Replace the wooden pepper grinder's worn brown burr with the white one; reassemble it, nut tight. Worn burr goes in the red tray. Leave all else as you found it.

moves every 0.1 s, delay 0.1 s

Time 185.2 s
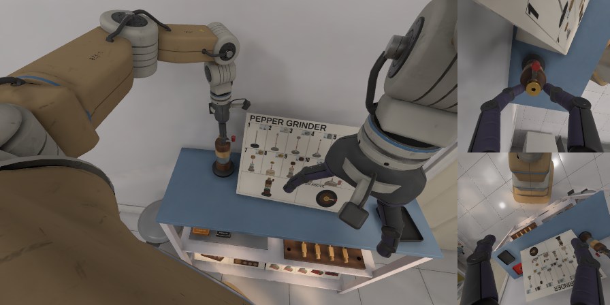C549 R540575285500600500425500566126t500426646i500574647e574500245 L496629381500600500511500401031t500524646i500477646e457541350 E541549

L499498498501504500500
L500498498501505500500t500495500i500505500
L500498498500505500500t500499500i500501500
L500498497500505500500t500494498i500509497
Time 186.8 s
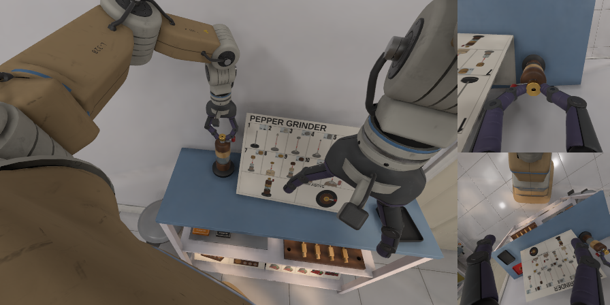C549 R540575285500600500425500566126t500426646i500574647e574500244 L496630381500600500406500534019t500518646i500482646e458533350 E541549

L499498498500559500500e503502501
L500497497501558500500
L499498497501558500500e501503500
L499498498500557500500e503505500
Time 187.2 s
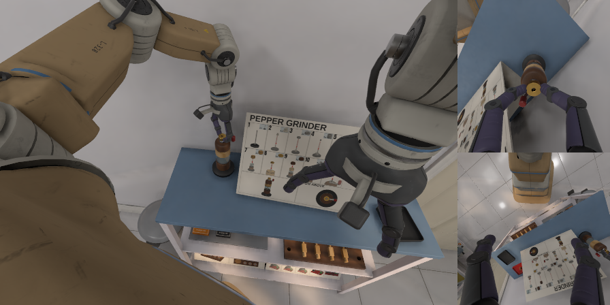C549 R540575285500600500425500566126t500426646i500574647e574500244 L496629381500600500454500589019t500518646i500483646e458533350 E541549

L499498498500557500500
L499497497500558500500e503501500
L499497497500558500500
L499498498501558500500e502502500
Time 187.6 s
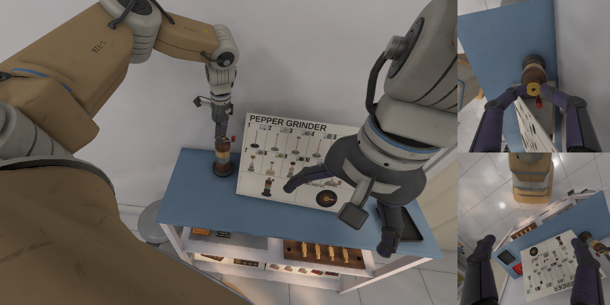C549 R540575285500600500425500566126t500426646i500574647e574500244 L496630381500600500535500594019t500518646i500483646e458533350 E541549

L499498498501553500500e502504500
L499497498500534500500
L499497498500514500500
hold
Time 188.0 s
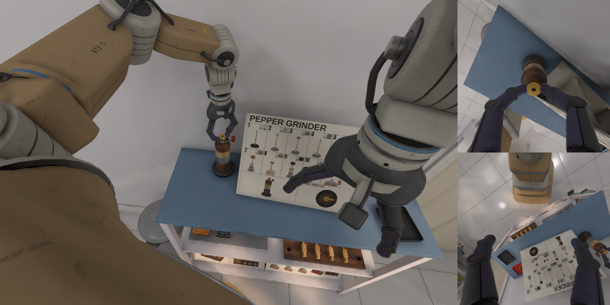C549 R540575285500600500425500566126t500426646i500574647e574500244 L496630381500600500589500546019t500518646i500483646e458534350 E541549

hold
L499497498500497500500t500489496i500516494
L500498498500494500500t500496499i500506498
L500498498500488500500t500501500i500499500
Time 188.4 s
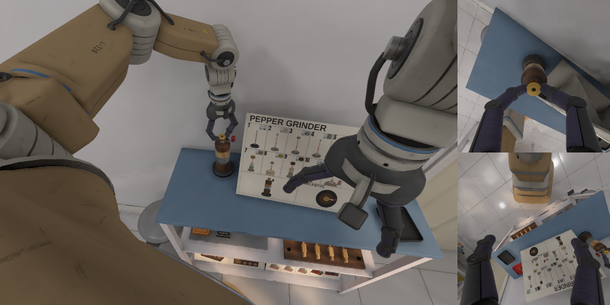C549 R540575285500600500425500566126t500426646i500574647e574500245 L496630381501600500588500548019t500518646i500483646e458534350 E541549

L499497498500479500500t500503500i500497500
L499495498500463500500t500504500i500496500
L500493498500450501500
L500494497500445501500i500497500
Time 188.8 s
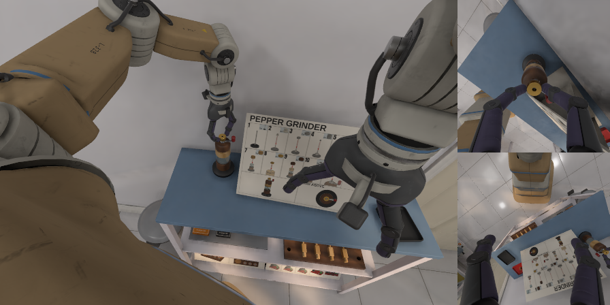C549 R540575285500600500425500566126t500426646i500574647e574500245 L496629381501600500561500579026t500522646i500480646e457536350 E541549

L501497498500443500500i500498500
L500499498500442500500t500501500e503505500
L500498498500442500500i500499500
L500497498500443500500e503502500
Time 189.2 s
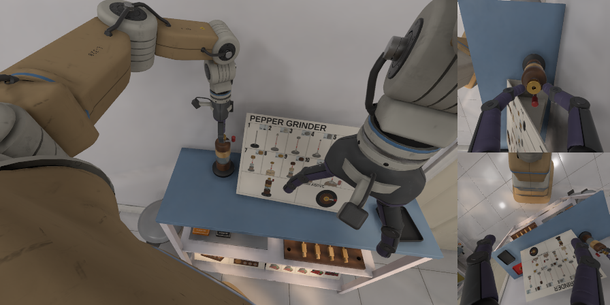C549 R540575285500600500425500566126t500426646i500574647e574500245 L496628381500600500484500599030t500523646i500477647e457538350 E541549

L499498498500443500500e503500500
L500498498500444500500e504498499
L500498497500443500500
L500498498500444500500e504501500
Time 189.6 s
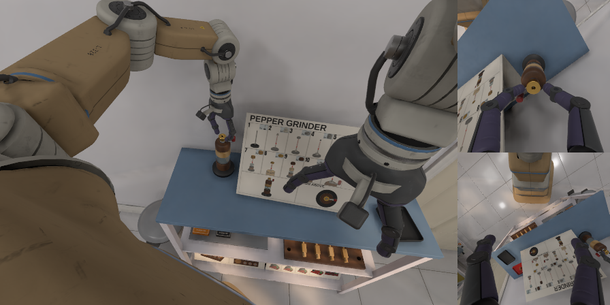C549 R540575285500600500425500566126t500426646i500574647e574500245 L496628381500600500416500554031t500524646i500477647e456537350 E541549

L499499498500444500500
L500498498500443500500e505499501
L499499497500442500500
L500498498500444500500e505500501
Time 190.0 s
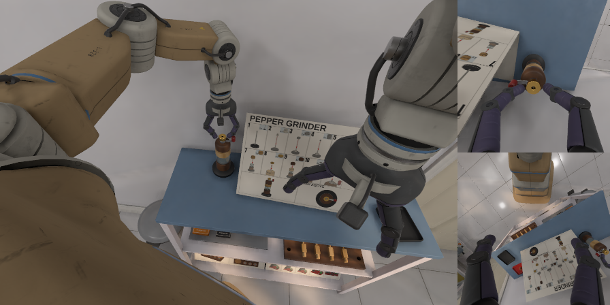C549 R540575285500600500425500566126t500426646i500574647e574500245 L496628381500600500401500485031t500524646i500477647e457538350 E541549

L499498498500442500500e504500500
L500497498500443500500
L500499497500442500500e503506500
L500502498500444500500
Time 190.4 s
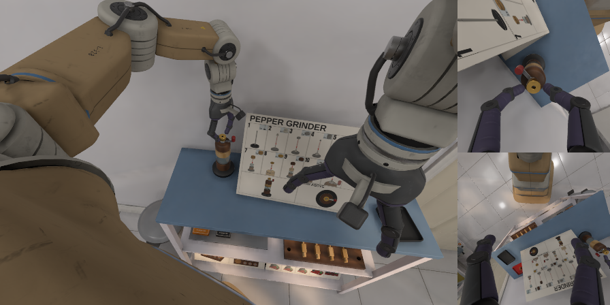C549 R540575285500600500425500566126t500426646i500574647e574500245 L496628381500600500453500412031t500524646i500477647e457539350 E541549

L500503498500448500500
L499502497500465500500
hold
L500498498
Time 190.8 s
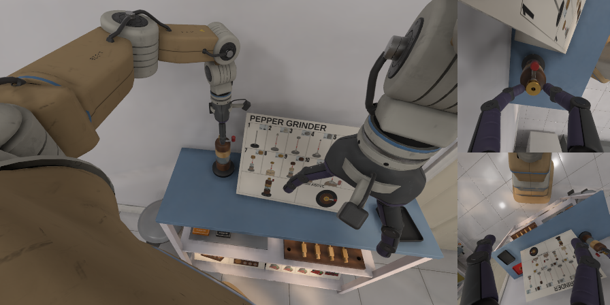C549 R540575285500600500425500566126t500426646i500574647e574500245 L496629381500600500512500401031t500524646i500477647e457541350 E541549

hold
hold
L500498498500502500500t500495500i500505500
L500498498500503500500
L500498498501504500500t500495500i500505500
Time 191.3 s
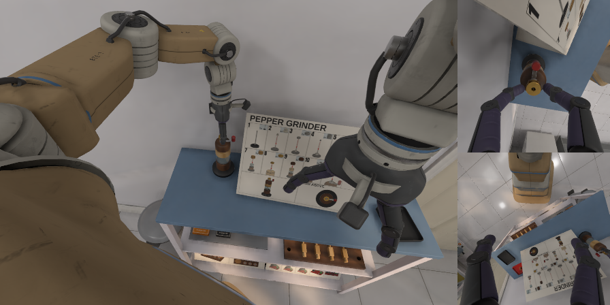C549 R540575285500600500425500566126t500426646i500574647e574500245 L496629381500600500510500401027t500522646i500479647e457541350 E541549

L500498498501505500500t500495500i500505500
L499498498500506500500t500497499i500504499
L499498498500510500500t500492497i500512496
L500499498500528500500t500486494i500520491
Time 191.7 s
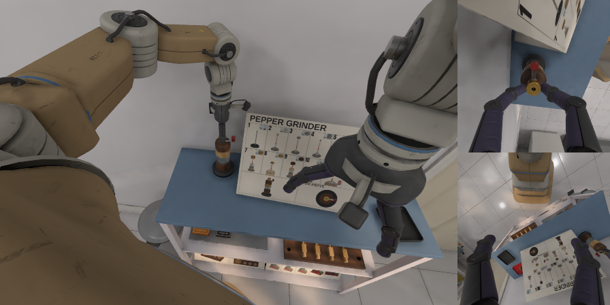C549 R540575285500600500425500566126t500426646i500574647e574500245 L496629382500600500504500400021t500519647i500481647e457541350 E541549

L500498498500547500500t500485493i500522490e505492499
L500498498500556500500t500484494i500522491
L500498497500558500500t500485494i500522491
L500498497500557500500
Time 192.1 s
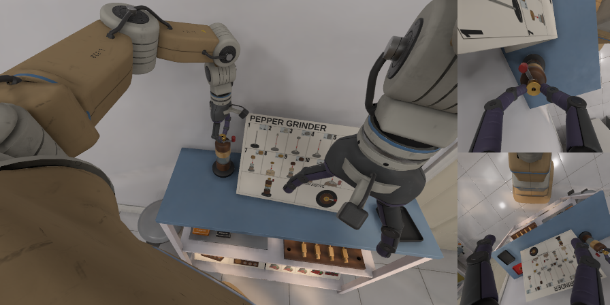C549 R540575285500600500425500566126t500426646i500574647e574500245 L496630381500600500439500420018t500517646i500483646e457538350 E541549

L500498498500557500500
L500498498500557500500e507490500
L500498497500559500500
L500498497500558500500e504497500
